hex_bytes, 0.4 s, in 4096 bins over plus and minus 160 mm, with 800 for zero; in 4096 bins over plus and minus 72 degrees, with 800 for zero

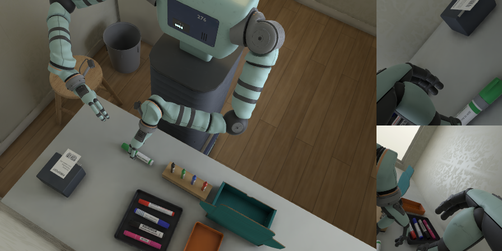R -206 938 518, 49 83 -28, 37 -49 -79, 54, tips 12 6 105, 18 73 106, 3 72 105. L -92 1096 456, 0 100 0, 51 0 86, 50, tips 13 -8 105, 18 -71 105, 4 -71 105. Base. Camera 1181, 8 89 45, 100 -9 0

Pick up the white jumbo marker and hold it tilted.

7538BE7B082B7F476355A80080080080080080080080080080A7F6930800800800600800800800800800800800800800800800800
